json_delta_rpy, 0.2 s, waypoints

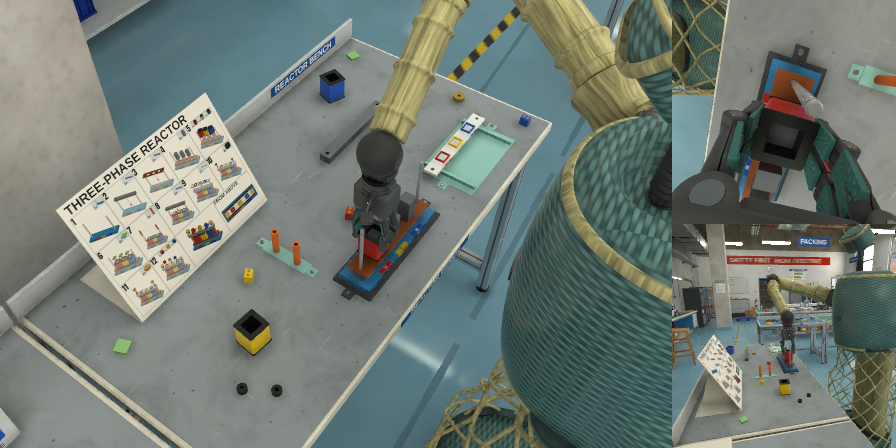R 502 -112 120, 0 0 -100, 99 -13 -1, 54. Base. Camera 153 737 1253, 29 -57 -77, -89 -46 0

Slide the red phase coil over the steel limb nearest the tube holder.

{"arm": {"position": {"x": -1.2, "y": 0.0, "z": -10.2}, "rotation": {"roll": 0.1, "pitch": -0.1, "yaw": 0.0}, "grip": 0.36}, "base": {"forward": -0.1, "left": 0.0, "turn_left": 0.0}}
